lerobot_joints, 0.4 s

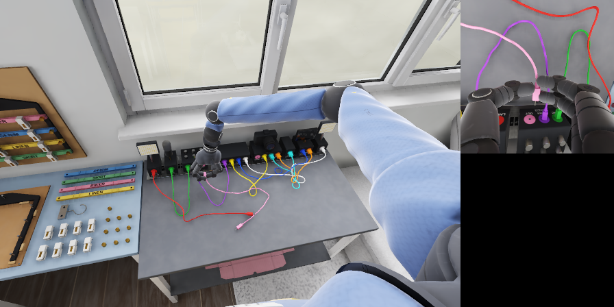R joints 70 30 -98 84 -63 -4 51, 759 -50 81, -8 19 -98, 1 98 19, 4, tips 0 -16 158, 15 8 160, -15 13 160. Torso joints 892. Base. Head -16 49. Camera 134 41 961, 63 -21 -75, -28 -96 4
{"j1.pos": 70.0, "j2.pos": 30.0, "j3.pos": -97.6, "j4.pos": 84.1, "j5.pos": -62.7, "j6.pos": -4.2, "j7.pos": 51.4, "grip.pos": 2, "thumb_x.pos": 0.0, "thumb_y.pos": -15.9, "thumb_z.pos": 158.4, "index_x.pos": 15.2, "index_y.pos": 7.7, "index_z.pos": 159.6, "middle_x.pos": -15.2, "middle_y.pos": 12.8, "middle_z.pos": 159.9, "t1.pos": 892.4, "forward.pos": 0.0, "left.pos": 0.0, "turn_left.pos": 0.0, "pan.pos": -16.3, "tilt.pos": 48.8}

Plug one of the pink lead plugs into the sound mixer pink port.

{"j1.pos": 68.9, "j2.pos": 27.8, "j3.pos": -97.7, "j4.pos": 77.5, "j5.pos": -60.1, "j6.pos": -3.1, "j7.pos": 50.4, "grip.pos": 0, "thumb_x.pos": 0.0, "thumb_y.pos": 3.9, "thumb_z.pos": 145.4, "index_x.pos": 15.2, "index_y.pos": -8.1, "index_z.pos": 149.7, "middle_x.pos": -15.2, "middle_y.pos": -4.9, "middle_z.pos": 150.4, "t1.pos": 892.8, "forward.pos": 0.0, "left.pos": 0.0, "turn_left.pos": 0.0, "pan.pos": -16.3, "tilt.pos": 48.8}
